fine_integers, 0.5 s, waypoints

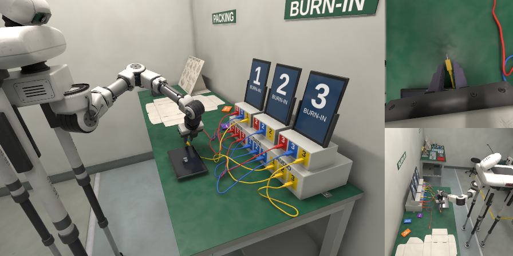R 649 101 34, -8 49 -87, 99 16 0, 21. Base. Camera 456 -784 546, 22 87 -45, 95 -29 -10
64868,10057,3429,-17535,-20552,-4662,2073,0,0,0

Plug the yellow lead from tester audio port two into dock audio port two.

64764,10561,1374,-17551,-20543,-4666,2073,14,17,-4
